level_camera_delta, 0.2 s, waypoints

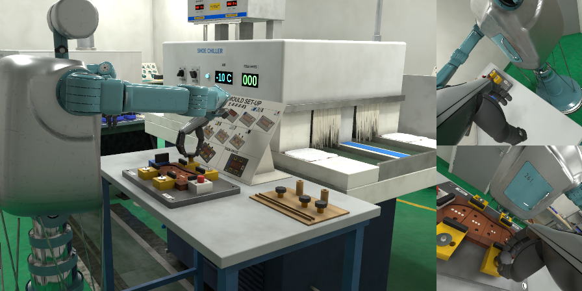R -95 359 1427, 0 100 0, -96 0 -27, 25, tips 15 27 124, 24 67 125, 7 66 125. L -432 289 1635, 0 100 0, -40 0 92, 64, tips 15 -7 124, 21 -87 126, 4 -86 125. Base. Camera 442, 0 23 97, 100 -1 0

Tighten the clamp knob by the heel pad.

R501500499500549500485t502518495i499490497m499491497 L500500499500500500501t500500500i500500500m500500500 B500500500
